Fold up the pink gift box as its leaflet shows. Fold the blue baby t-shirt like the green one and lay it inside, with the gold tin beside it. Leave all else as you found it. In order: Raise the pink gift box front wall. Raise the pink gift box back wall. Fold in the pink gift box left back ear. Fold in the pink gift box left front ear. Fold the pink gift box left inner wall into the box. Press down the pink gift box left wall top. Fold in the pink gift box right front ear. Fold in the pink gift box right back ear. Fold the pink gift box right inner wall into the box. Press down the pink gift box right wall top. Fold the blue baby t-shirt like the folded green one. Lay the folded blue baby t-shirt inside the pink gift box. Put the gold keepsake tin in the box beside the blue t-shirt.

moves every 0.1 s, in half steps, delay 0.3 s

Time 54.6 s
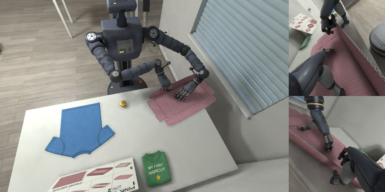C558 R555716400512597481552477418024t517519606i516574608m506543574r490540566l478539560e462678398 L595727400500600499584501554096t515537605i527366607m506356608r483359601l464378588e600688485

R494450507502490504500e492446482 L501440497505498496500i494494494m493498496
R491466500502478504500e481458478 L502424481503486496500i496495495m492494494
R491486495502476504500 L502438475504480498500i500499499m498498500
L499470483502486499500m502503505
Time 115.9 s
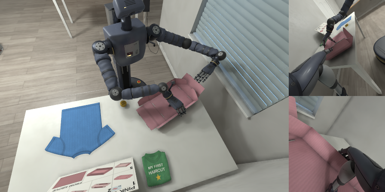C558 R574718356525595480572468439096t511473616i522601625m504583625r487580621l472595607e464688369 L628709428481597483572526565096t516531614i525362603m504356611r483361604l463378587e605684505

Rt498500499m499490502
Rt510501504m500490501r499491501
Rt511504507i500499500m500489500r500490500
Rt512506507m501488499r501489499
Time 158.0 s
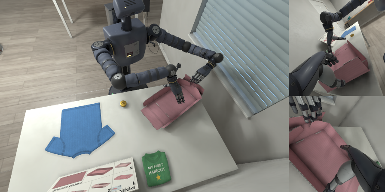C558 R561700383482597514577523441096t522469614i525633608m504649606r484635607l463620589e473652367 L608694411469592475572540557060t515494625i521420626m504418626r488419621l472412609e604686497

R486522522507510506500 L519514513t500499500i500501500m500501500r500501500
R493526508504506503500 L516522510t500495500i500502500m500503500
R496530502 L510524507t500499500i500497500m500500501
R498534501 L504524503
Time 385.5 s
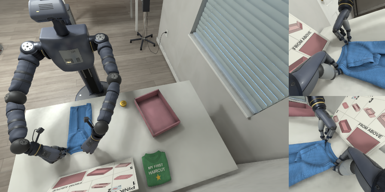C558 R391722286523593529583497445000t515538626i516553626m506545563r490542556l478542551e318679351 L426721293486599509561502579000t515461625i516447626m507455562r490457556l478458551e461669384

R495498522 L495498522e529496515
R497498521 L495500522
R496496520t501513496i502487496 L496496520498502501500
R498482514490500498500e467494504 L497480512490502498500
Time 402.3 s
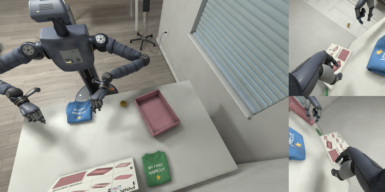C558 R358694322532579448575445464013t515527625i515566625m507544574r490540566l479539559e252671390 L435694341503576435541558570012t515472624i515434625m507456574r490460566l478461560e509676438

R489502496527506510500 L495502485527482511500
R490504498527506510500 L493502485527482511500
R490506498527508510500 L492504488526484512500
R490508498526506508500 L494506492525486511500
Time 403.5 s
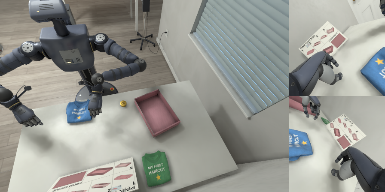C558 R353697322517597483576476439013t515527625i515566625m507544574r490540566l479539559e257669382 L432697337498596474510526596012t515472624i515434625m507456574r490460566l478461560e502670419

R498510514515510489500 L484504518506502504500
R498512519519512484500 L479506525510502507500
R499516521521514484500 L476508529510502507500
R500516520521514484500 L477508526510502507500
R500518520523514483500 L476508524510502507500
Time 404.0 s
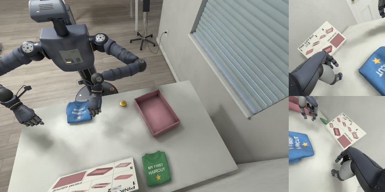C558 R353698323521597488572476435015t515526624i515568625m507544574r490540566l479539559e256669383 L431697339497597476511525596012t515472624i515434625m507456574r490460566l478461560e502670419

R503518521523514483500 L478510524510502507500e498498496
R503518521523514483500 L480510523510502507500e498496496
R503518521521516484500 L480510523510502507500
R503518521521516484500 L480510523510502507500
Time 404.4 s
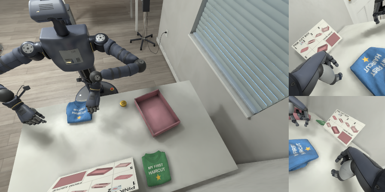C558 R354701328531595499563479425015t514526624i515568625m507544574r490540566l479539559e254669386 L426699344493598482511519598012t515472624i515434625m507456574r490460566l478461560e501671418

R505518520521514484500 L481510520510502507500
R505520520521514484500 L482510517509502505500
R505520520521514484500 L482510517506502504500
R506520522517512483500 L480510518504500503500
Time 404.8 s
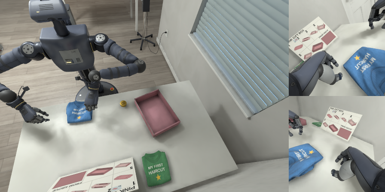C558 R355705332544589510552484416015t514526624i515568625m507544574r490540566l479539559e252669390 L421701350488599489512512599012t515472624i515434625m507456574r490460566l478461560e501671418

R507520523510512484500 L482512517504500503500
R507520521508512485500 L482512517504502503500
R509520520507512486500 L483512515504502503500
R510522522507510486500 L483514515504502503500
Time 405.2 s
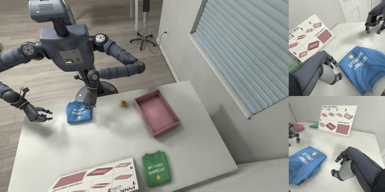C558 R357709338557580518540492409015t514526624i515568625m507544574r490540566l479539559e250669393 L417704354484599495513507599012t515472624i515434625m507456574r490460566l478461560e500673416

R510522522508510485500 L483514515504502503500
R512522521508512485500 L484512512
R512522521508512485500 L484512512504500503500
R514520520508510483500 L485514511505500502500
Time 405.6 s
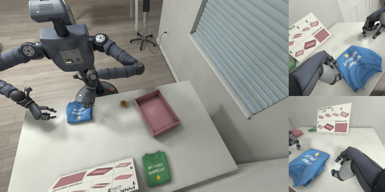C558 R359713342567572517531493405015t514526624i515568625m507544574r490540566l479539559e249670395 L413707358482598498514505599012t515472624i515434625m507456574r490460566l478461560e499675415

R514520520508510485500 L487514510504502503500
R510516517506508489500 L488510508
R507512510503506492500 L492506506503500501500
R504506505
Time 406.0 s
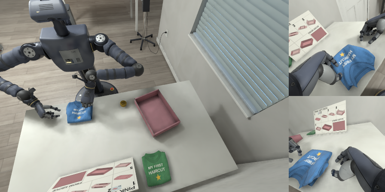C558 R362717346577563515523496403015t514526624i515568625m507544574r490540566l479539559e249673397 L409709361480598500514502599012t515472624i515434625m507456574r490460566l478461560e497677414

R501502502502502499500 L500502500500500500500
R500500500
hold
L500500500
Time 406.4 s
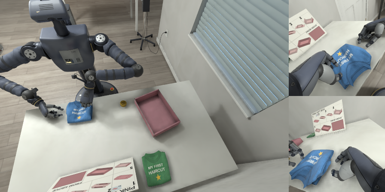C558 R364720349581557513518497402015t514526624i515568625m507544574r490540566l479539559e249678399 L407711362480598502515501599012t515472624i515434625m507456574r490460566l478461560e496678414

L500504500
L500510500
L500518500
L500522500
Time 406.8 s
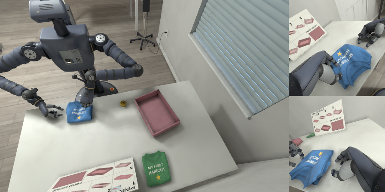C558 R364720349581557513518498402015t514526624i515568625m507544574r490540566l479539559e249678399 L408711362479598502515501599012t515472624i515434625m507456574r490460566l478461560e496678414

L500524500
L500524500
L500524500
L500524500
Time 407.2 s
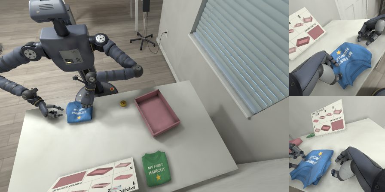C558 R364720349581557513518498402015t514526624i515568625m507544574r490540566l479539559e249678399 L407715362480598502515501599012t515472624i515434625m507456574r490460566l478461560e496680415

L500520500
L500516500
hold
Lt500501501i500499500
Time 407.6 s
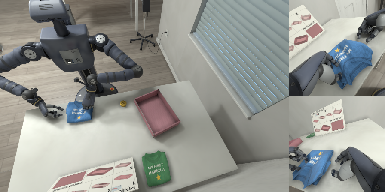C558 R364720349581557513518498402015t514526624i515568625m507544574r490540566l479539559e249678399 L407720362479598502515501599012t515472624i515434625m507456574r490460566l478461560e496683416

L500506500
L500504500
hold
L501504502
hold
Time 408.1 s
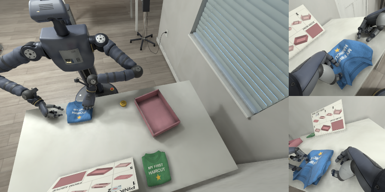C558 R364720349581557513518498402015t514526624i515568625m507544574r490540566l479539559e249678399 L407720362479598501515502599012t515472624i515434625m507456574r490460566l478461560e496683416

Li500499500
Lt499501500
Li500499501
hold
R502500499e500494496 Lt499502500
R507500501 Li499499500
R512502501
R517502503
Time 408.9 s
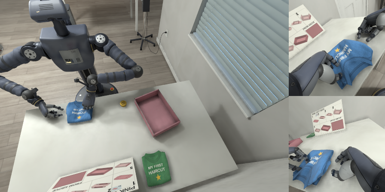C558 R364720349581557513518498402015t514526624i515568625m507544574r490540566l479539559e249678399 L407720362479598501515502599012t515472624i515434626m507456575r490460566l478461560e496683416

R519502502
R521502503 Li500498500
R519502502
R517500503
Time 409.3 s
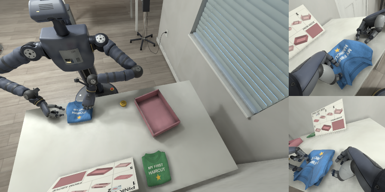C558 R367720349581557513518498402015t514526624i515568625m507544574r490540566l479539559e250680398 L407720362479598501515502599013t515473624i515434626m507456575r490460566l478461560e496683416

R514500502
R514498502
R514498502
R514500502
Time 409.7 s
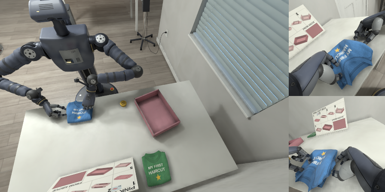C558 R371720350581557513518498402015t514526624i515568625m507544574r490540566l479539559e252684396 L407720362479598501515502599013t515472624i515434625m507456575r490460566l478461560e496683416

R512500503
R512498503
R514498502
R514498502
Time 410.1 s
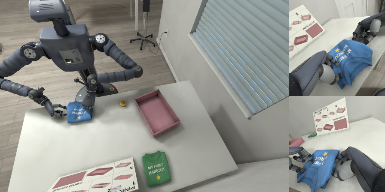C558 R373720350581557513518498402015t514526624i515568625m507544574r490540566l479539559e254687395 L407720362479598501515502599013t515472624i515434625m507456575r490460566l478461560e496683416

R512498501
R508498503 Lt499502500
R505500502 Lt499502501
hold
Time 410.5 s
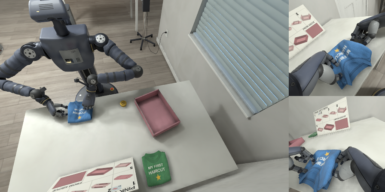C558 R376720351581557513518498402015t514526624i515568625m507544574r490540566l479539559e256690393 L407720362479598501515502599013t515472624i515434625m507456575r490460566l478461560e496683416

Lt499502501
hold
hold
R494500496 Lt499503500i499499501
R487498495
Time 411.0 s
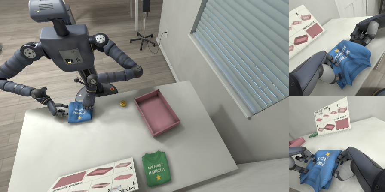C558 R377720351581557513518498402015t514526624i515568625m507544574r490540566l479539559e257691393 L407720362479598501515502599013t515472625i515434625m507456575r490460566l478461560e496683416

R482496495 L500504500
R480496496 Li499499500
R480496496
R480494494 L501502502
R479492492498500505500 L501498502t500502500
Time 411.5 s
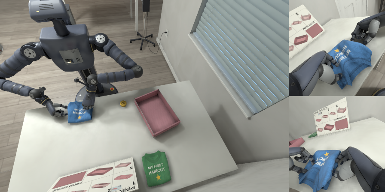C558 R375719351581557513518498402015t514526624i515568625m507544574r490540566l479539559e255688394 L407720362479598501515502599013t515473624i515434626m507456575r490460566l478461560e496683416

R477490493497500508500 L503492501i500498500
R477488493498500510500 L504482498t500501500
R476486491499500512500 L504474498
R476484491497500512500 L503472496t500499500i500500499
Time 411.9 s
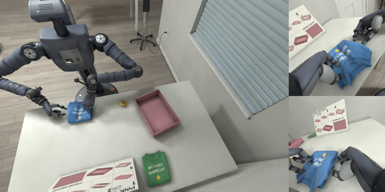C558 R370718349580558513518498402015t514526624i515568625m507544574r490540566l479539559e252683395 L407720362479598501515502599014t515474624i515434626m507456575r490460566l478461560e496683416

R475482494496498511500 L503474496t500498500i500501500
R477482493496496515500 L503476492501496497500i500501500
R481482491495494518500 L501478488501490493500
R482482489494492520500 L500482480501488493500
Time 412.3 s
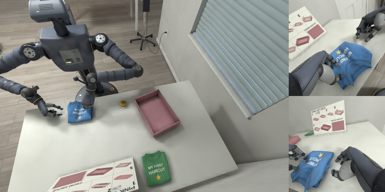C558 R366716348576564512518498402015t514526624i515568625m507544574r490540566l479539559e250676396 L408716362479598502515501599015t515475624i515433626m507456575r490460566l478461560e497681415

R482480489494490520500 L499482474501488493500
R482478489494490520500 L498482468501488493500
R482478489494492520500 L497482461500488491500
R483478488494492520500 L498484457500488491500
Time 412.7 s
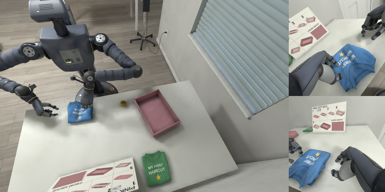C558 R360712346566574512522496403015t514526624i515568625m507544574r490540566l479539559e249670396 L409711359483599501509501600013t515473624i515434626m507456575r490460566l478461560e494678411

R485478487494492520500 L498484453501488493500
R488476488494490520500 L496486449499488494500e471478465
R488476488494492520500 L496488449499488494500
R492484493495496513500 L498492468
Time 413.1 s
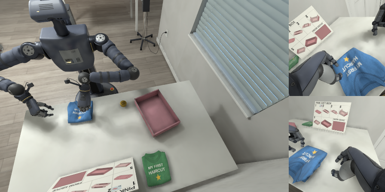C558 R355708344553584513529496404015t514526624i515568625m507544574r490540566l479539559e249668395 L408707351489599500500500600013t515473624i515434626m507456575r490460566l478461560e489675404

L499498489499498498500
L500500500499500498500
hold
hold
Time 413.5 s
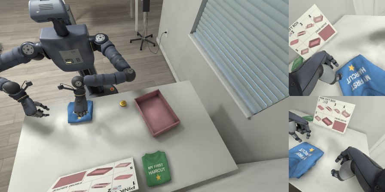C558 R353704341541590512534497406015t514526624i515568625m507544574r490540566l479539559e250668392 L408705341492600500493499600013t515473624i515434626m507456575r490460566l478461560e483672397

Lt500504501i500494501m499500504r500500501
Lt500516502i501482502m498496522r500502512l501502505
Lt500529501i503471501m497473543r499492537l501500525
Lt500533498i503469498m499449544r496456554l497476546
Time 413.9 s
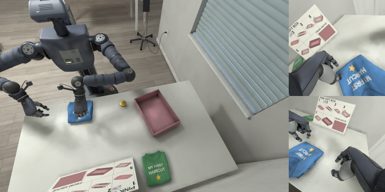C558 R352703341541591512534497406015t514526624i515568625m507544574r490540566l479539559e250668392 L408705341493600500493500600013t515473624i515433626m507456575r490460566l478461560e483672397

Lt500525497i504479497m501448528r498432541l492441539
Li503489497m499463509l492437517
Lm500481500r501475500l496461498
Lr500492498l500486495
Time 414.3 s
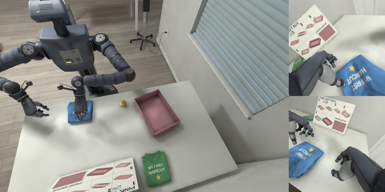C558 R353703341541591512534497406015t514526624i515568625m507544574r490540566l479539559e250668392 L408705341493600500493500600077t515504625i518401626m504422623r488439616l478452598e483672397

Lt500496501i501503500m500503499r500502499l501512504
L499500498503500501500t500488502i501511501m500512500r500510499l501513505
L495502494506498499500t500485501m500512500l500506503
L492504488511498499500t500488500i500507499m500512500r500512500l500506501
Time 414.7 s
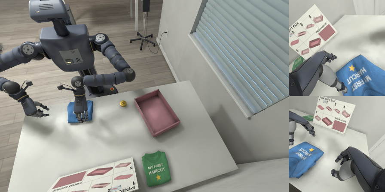C558 R352703341541591512534497406015t514526624i515568625m507544574r490540566l479539559e250668392 L408705341493600500493500600096t515512623i520397625m504394625r488396622l472399604e483672397

L489506485513498499500t500491500i500507499m500512500r500513500l500513500
L488506484514496498500t500489500i500509499m500512500r500513500l500513500
L488508484515496500500t500488500i500511500m500512500r500512500l500510500
L489508485515496500500i500512500m500512500r500512500l500505500
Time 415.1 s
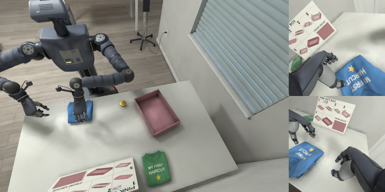C558 R353703341541591512534497406015t514526624i515568625m507544574r490540566l479539559e250668392 L407705340493600504492495600075t515497625i521408626m504407625r488407621l472410609e481671396

R500500500 L490508487515496500500t500491500i500512500m500512500r500510500l500504500
L490510487515496500500t500491500i500511500m500505500r500505500
L490510489515498500500t500497500i500506500m500504500r500503500
L493510490514498498500t500496500i500503500
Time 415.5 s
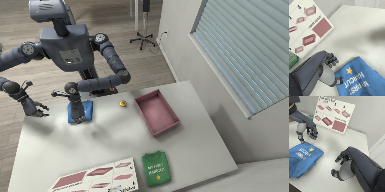C558 R352703341541591512534497406015t514526624i515568625m507544574r490540566l479539559e250668392 L404707337494598517489483598046t515484625i521422626m504425625r488425621l472426609e475671391

L494510492514496498500t500497499i500502499
L493512494513496500500t501490498i500505499m500503499
L496510495512498501500t500498500i499500500m499500500
L496512497509498500500i500499500
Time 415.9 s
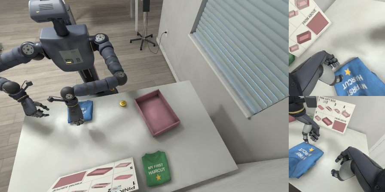C558 R352703341541591512534497406015t514526624i515568625m507544574r490540566l479539559e250668392 L402709335495596528486472595033t515478625i521430626m505430625r488430621l472428609e470670388

L497512499506498499500i500497501
L496514500504500500500t500502500
L496512497504500500500
L496514497504498500500
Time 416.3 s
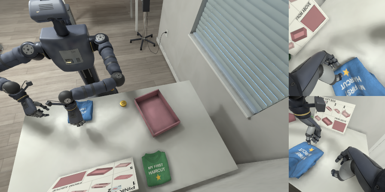C558 R352703341541591512534497406015t514526624i515568625m507544574r490540566l479539559e250668392 L401712334494593535484464592028t515474624i521432625m504431625r488430621l472428609e466671386

L497514499505498502500
L500514500
L500514500503500501500
L500512500504500500500
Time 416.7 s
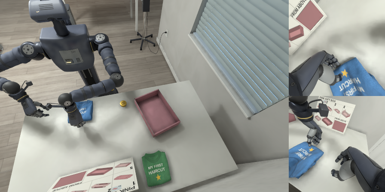C558 R352703341541591512534497406015t514526624i515568625m507544574r490540566l479539559e250668392 L400714334493592539484461590030t515476624i521430626m504431625r488430621l472428609e464672386

L497508499
hold
L500502500
hold
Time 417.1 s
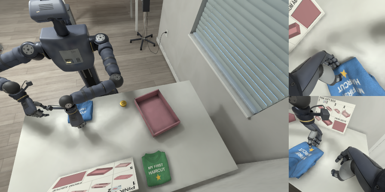C558 R352703341541591512534497406015t514526624i515568625m507544574r490540566l479539559e250668392 L400717334493591541484458589030t515476624i521430626m504431625r488430621l472428609e463674386

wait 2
L500502500
L500508500
L501510502
L500508500
L500504500
